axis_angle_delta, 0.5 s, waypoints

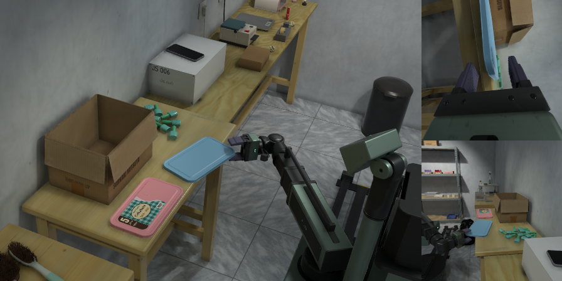R 504 -331 6, 76 65 0, 0 0 100, 60. Camera 4 1343 1238, 27 -78 -57, -92 -38 8

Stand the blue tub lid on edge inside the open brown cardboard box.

position: 2.0 1.4 0.0; gripper: 1.9
